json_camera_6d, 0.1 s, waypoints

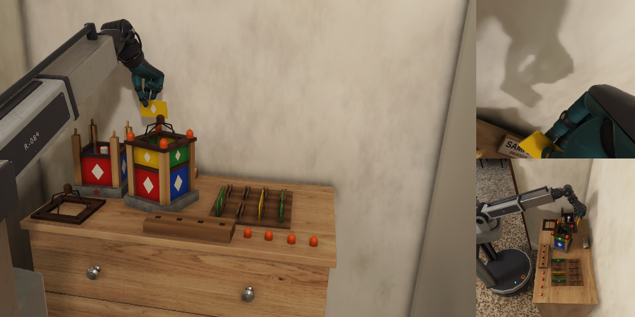R -272 -170 1333, 4 95 30, 46 -28 84, 0, tips 15 40 122, 23 54 121, 6 53 123, -8 28 65, -17 31 56. Base. Camera 1492, 3 -95 -33
{"arm": {"position": [-0.272, -0.170, 1.333], "rotation": [-0.888, -0.106, 0.448, 0.459, -0.279, 0.843], "gripper": 0.000, "thumb": [0.015, 0.040, 0.122], "index": [0.023, 0.054, 0.121], "middle": [0.006, 0.053, 0.123], "ring": [-0.008, 0.028, 0.065], "little": [-0.017, 0.031, 0.056]}, "base": [0.000, 0.000, 0.000]}

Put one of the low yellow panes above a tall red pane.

{"arm": {"position": [-0.322, -0.184, 1.339], "rotation": [-0.946, -0.058, 0.319, 0.323, -0.286, 0.902], "gripper": 0.000, "thumb": [0.017, 0.051, 0.118], "index": [0.022, 0.050, 0.120], "middle": [0.005, 0.046, 0.119], "ring": [-0.008, 0.028, 0.064], "little": [-0.017, 0.031, 0.057]}, "base": [0.000, 0.000, 0.000]}
